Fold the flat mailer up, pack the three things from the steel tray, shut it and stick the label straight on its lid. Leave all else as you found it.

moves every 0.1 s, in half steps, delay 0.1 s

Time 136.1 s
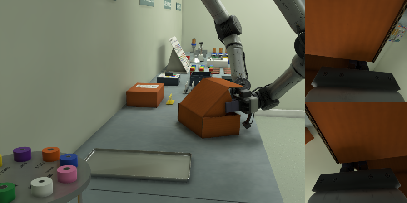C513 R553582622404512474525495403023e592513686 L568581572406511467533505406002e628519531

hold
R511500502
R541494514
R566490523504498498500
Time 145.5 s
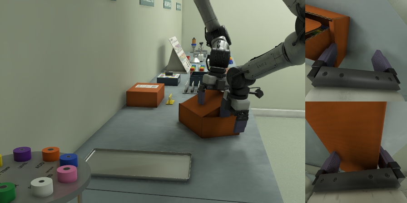C513 R562586596489599496595512528094e579525677 L571593556492596526529527408094e610505484

R564500522507498478500
R570504524505498482500
R568508524
R563510521 L502518497490498496500
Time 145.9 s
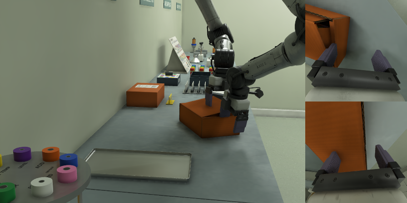C513 R573586599498600499596502529094e584522679 L571593556493596526528527408094e609505484

R544512514
R519514507
R508514503
R507514504
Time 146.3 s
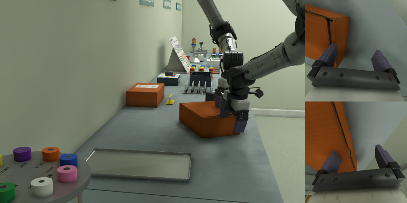C513 R580589601499600499596501529094e585520680 L571593556493596526529527408094e609505484

R505510503
hold
hold
R489484498502502497500 L500496496490500496500
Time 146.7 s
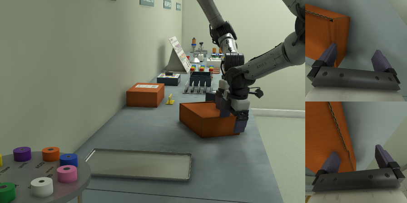C513 R580590602499600499596501529094e585520680 L571593556493596526529527408094e609505484

R473464494502504497460 L499476497490502496500
R448458488499512497460 L497460501
R430466486498522499460 L498458499495500497460
R411478483497530501500 L499464497499492487460
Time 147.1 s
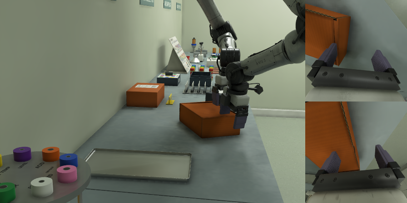C513 R573583600500600500597500523094e585521679 L571587556494597523528523407094e610503483

R396486481497536501460 L499472497502484478460
R386492482497538501460 L496480495505478474500
R384492481497538501460 L497484493506478473460
R384492481497538501460 L499486494506478473460
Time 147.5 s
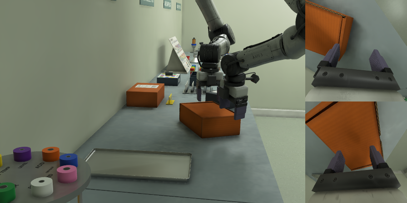C513 R552580597500600498600500498059e581525672 L571581555506597524542520412072e608503481

R383492479497538501460 L498486496506476473460
R384492481499538502460 L498488496506476473466e481498488
R393492482499536502464 L499488494506478473500e481498488
R432496487499524502500 L497486493506478473500
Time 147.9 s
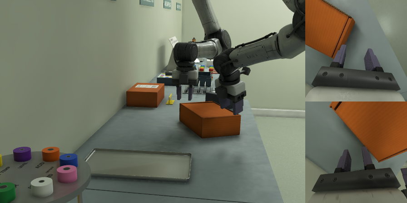C513 R528578592499600496596500470023e573530660 L571578555520593531560513421042e604502479

R474498495 L499486494506476473500
R501500503500500500500 L500486496506476473500
L499486497505480474500
R500502500 L497492498504488483500
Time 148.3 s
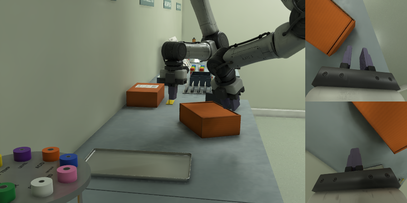C513 R522578591498600496593500464000e572531659 L570575553532586539574503433024e602502478

hold
L500500500
hold
hold
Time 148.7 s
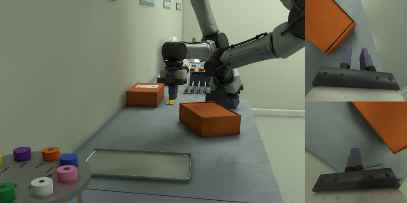C513 R522578591498600496593500464000e572531659 L570574553535584541576499435024e602502478

B499497505
B495491515
B491484528
B487476539
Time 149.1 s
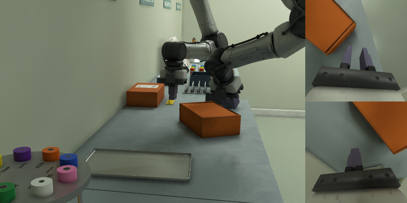C513 R522578592498600496594500466000e570531662 L571574555534584542578500437024e608502483

B482470549
B477465557
B473461565
B469458572
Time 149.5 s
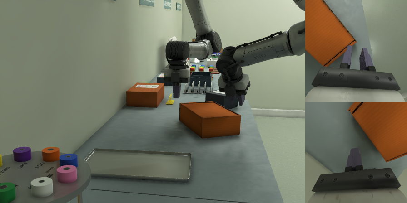C513 R528578601499600496598500481000e564531679 L582574572528584546586499449024e630502508

B464457577
B459457581
B455458583
B453461583
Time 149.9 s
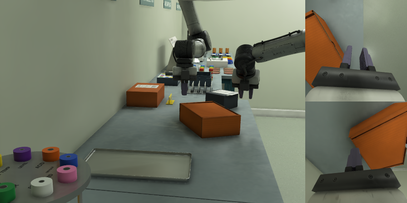C513 R539578619500600496600500506000e556531701 L599574604515584552596499473024e660502549

B453464581
B453469577
B454474572
B458479566
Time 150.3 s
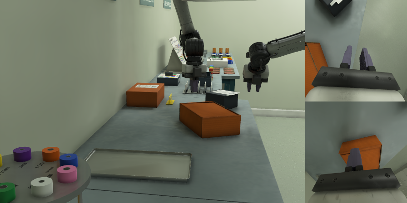C513 R551578636501600496596500529000e549531719 L612574635503584554600500495024e684502595

B462484558
B468488549
B474491540
B482494529
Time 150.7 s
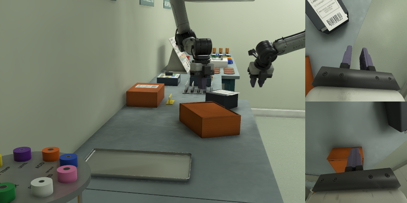C513 R559578646502600496591500541000e545531730 L620574654496584554600499509024e697502627

B489497517
hold
hold
hold
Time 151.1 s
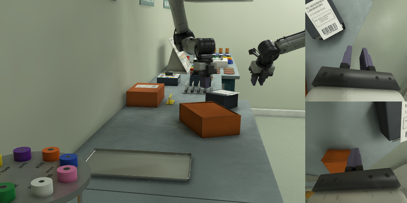C513 R561578649502600496589500545000e544531731 L622574660493584553599500513024e699502633

hold
hold
hold
hold
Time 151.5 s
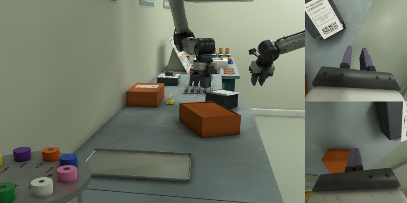C513 R561578649502600496589500545000e544531731 L622574659493584554599500513024e699502633

L497500501510490492500
L494500501519480486500
L493500500522474483500
L494500501524474482500
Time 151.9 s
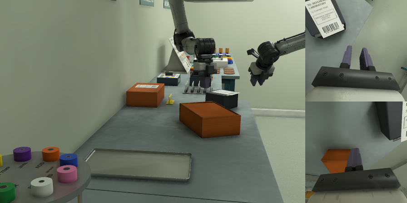C513 R561578649502600496589500545000e544531731 L621575660493579561597490524024e698503633

L494500501524474482500
L492500502524474482500
L492500502524474482500
L493500500522474481500
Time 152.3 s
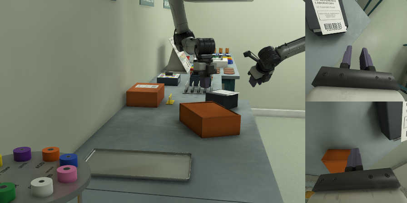C513 R561578649502600496589500545000e544531731 L619574660490568572588472539024e696506633

L493500500521474482500
L492500502522474483500
L492502502524474482500
L492500502524474482500
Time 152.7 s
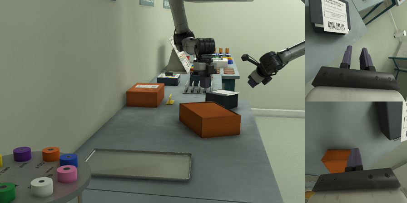C513 R561578649502600496589500545000e544531731 L617575660484558580575454548024e695507635

L491500499522476483500
L491500499522476483500
L491500499524474482500
L491500499522474481500
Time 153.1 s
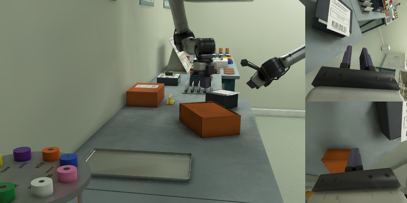C513 R561578649502600496589500545000e544531731 L616575660475546585559437551024e694509636

L491500499522474481500
L491500499522474483500
L491500499522474483500
L490500496522474483500
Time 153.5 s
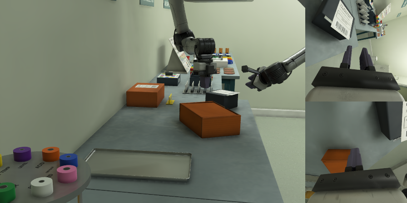C513 R561578649502600496589500545000e544531731 L614575660464536586540422549024e694510638

L489500498524474482500
L489502498524474482500
L491502499522476481500
L490500496521474482500
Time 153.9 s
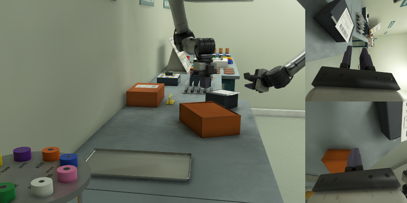C513 R561578649502600496589500545000e544531731 L612575659453527584520411541024e693511641

L490500496522474483500
L490502496524474482500
L490502496524474482500
L490502496522474483500
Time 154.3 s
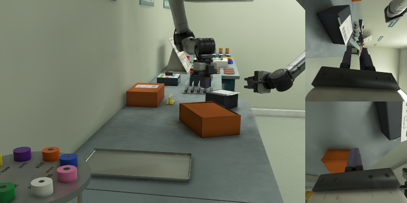C513 R561578649502600496589500545000e544531731 L610575658441521578502404527024e694511644

L492502497522474483500
L490502496521476482500
L494500498514486490500
L497500498505494496500
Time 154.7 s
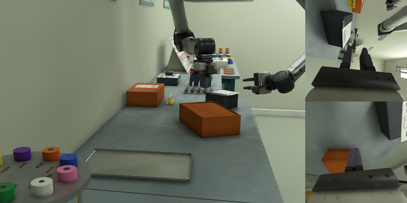C513 R561578649502600496589500545000e544531731 L608575658431517570488402513024e695511647

hold
hold
L497530512
L490558522500498500500
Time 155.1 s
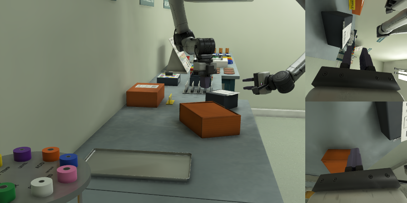C513 R561578649502600496589500545000e544531731 L608579659431518570487402512024e694512648

L482562531
L479548529
L476534530498498499500
L472522532
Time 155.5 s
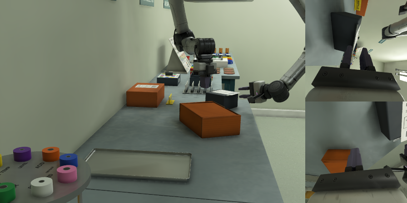C513 R561578649502600496589500545000e544531731 L604588664430517569488402512024e686518652

L473510530
L479502522
L489500510
hold
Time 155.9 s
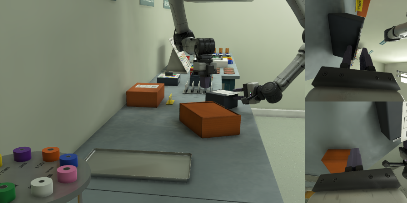C513 R561578649502600496589500545000e544531731 L599589669429518569487402512024e684520655

hold
L500500500500500500476
hold
hold
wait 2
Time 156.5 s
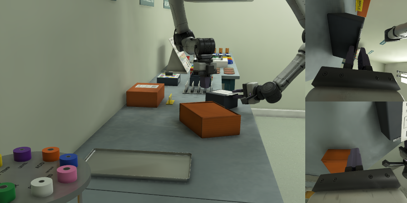C513 R561578649502600496589500545000e544531731 L599589669429518569487402512006e684520655

hold
L501500498
L506494494
L512484489
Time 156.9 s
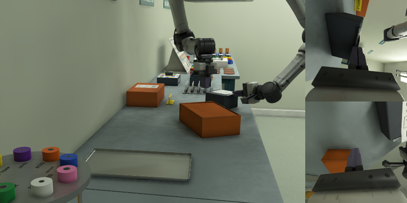C513 R561578649502600496589500545000e544531731 L599588669429517569488401512000e684520655

L517466485498500499500
L517452485
L513442487
L513438487
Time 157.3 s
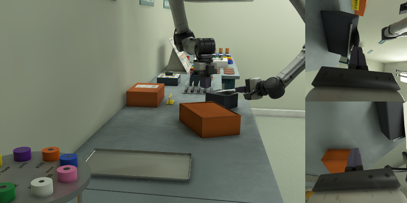C513 R561578649502600496589500545000e544531731 L602581666429518569488402513000e691514652

L508458491
L502484497
hold
hold
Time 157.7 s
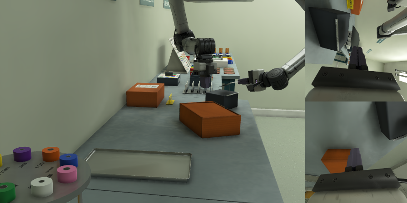C513 R561578649502600496589500545000e544531731 L603574665429518569487402513000e695511651

R467498496493500486500 L511476460496498502500
R433498490487500473500 L520452420491494504500
R409496487484502466500 L522440398488494504500
R415496484482502465500 L520440401489494502500
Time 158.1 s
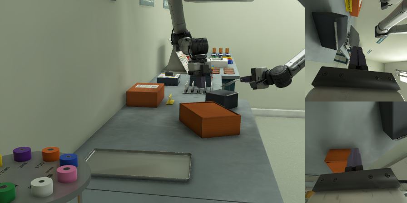C513 R552578648514598490589492545000e535532734 L606567655427520566489402516000e700505645

R425496483482500465500 L517444406489492502500
R437496476483502470500 L510450409490490505500
R457494463493506486500 L495468419494486506500
R482496450505508503500 L481486429498478506500
